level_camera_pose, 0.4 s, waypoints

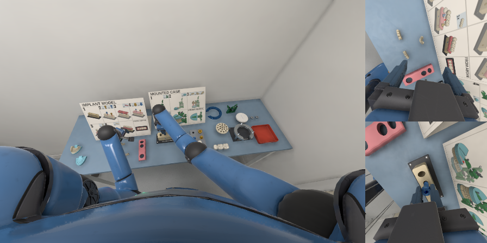R -132 753 430, 0 100 0, 9 0 100, 22. L -381 706 340, -15 94 31, 35 -24 91, 94. Base. Camera 1717, 0 83 56, 100 0 0
R467688358500600500509500600022 L405676335485594531535476591094 B500500500

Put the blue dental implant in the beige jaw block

R467691357500600500509500600000
